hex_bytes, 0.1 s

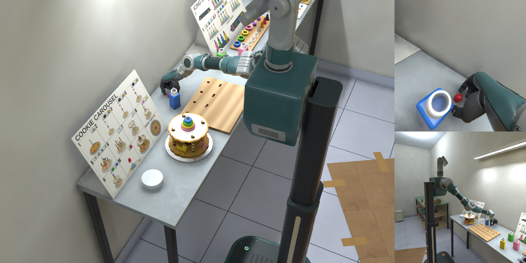R -159 1516 1711, -6 99 -12, -90 0 44, 22, tips 15 21 124, 15 72 125, 7 43 74, -10 40 66, -22 39 60. Base. Camera 1530, -2 72 70, 100 2 0

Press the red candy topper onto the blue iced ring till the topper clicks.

7FF7FF7FB800800800D3E80081A8028017DF800800800800800800800800800800800800800
